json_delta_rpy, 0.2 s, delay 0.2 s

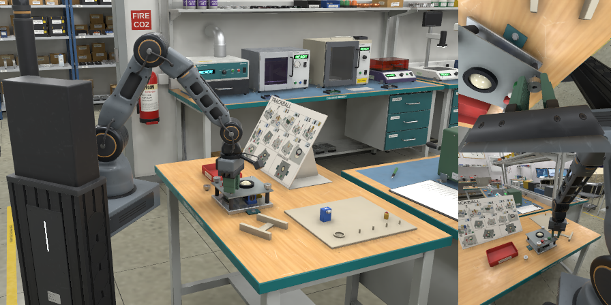R 229 -344 91, 1 0 -100, -100 -5 -1, 23. Base. Camera -1088 -962 666, 86 41 -30, 43 -90 0

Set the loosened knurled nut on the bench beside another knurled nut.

{"arm": {"position": {"x": 0.6, "y": 1.2, "z": 6.6}, "rotation": {"roll": 0.0, "pitch": 0.0, "yaw": -0.4}, "grip": 0.16}}
